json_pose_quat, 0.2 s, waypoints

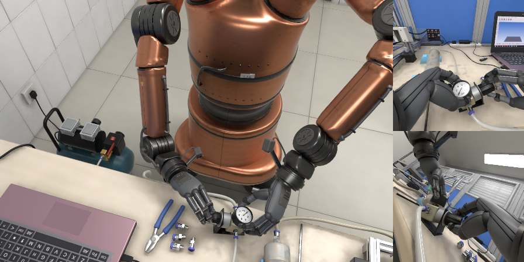R 670 64 45, 48 67 -57, 44 37 81, 20, tips 14 27 103, 16 60 105, 3 60 105, -11 54 102. L 658 137 63, 20 -72 -66, -95 -30 3, 34, tips 12 -18 104, 17 -65 105, 3 -65 105, -10 -60 102. Camera 996 130 766, -60 -18 -78, -29 96 0
{"right": {"position": [0.670, 0.064, 0.045], "rotation": [0.110, 0.331, 0.822, 0.451], "gripper": 0.020, "thumb": [0.014, 0.027, 0.103], "index": [0.016, 0.060, 0.105], "middle": [0.003, 0.060, 0.105], "ring": [-0.011, 0.054, 0.102]}, "left": {"position": [0.658, 0.137, 0.063], "rotation": [0.256, 0.738, -0.534, 0.322], "gripper": 0.034, "thumb": [0.012, -0.018, 0.104], "index": [0.017, -0.065, 0.105], "middle": [0.003, -0.065, 0.105], "ring": [-0.010, -0.060, 0.102]}}

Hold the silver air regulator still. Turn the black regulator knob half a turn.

{"right": {"position": [0.670, 0.064, 0.047], "rotation": [0.117, 0.326, 0.819, 0.458], "thumb": [0.015, 0.025, 0.103], "index": [0.016, 0.061, 0.105], "middle": [0.004, 0.061, 0.105], "ring": [-0.010, 0.056, 0.102]}, "left": {"position": [0.657, 0.136, 0.062], "rotation": [0.258, 0.738, -0.535, 0.321], "gripper": 0.019, "thumb": [0.015, -0.052, 0.090], "index": [0.017, -0.043, 0.100], "middle": [0.004, -0.054, 0.102]}}
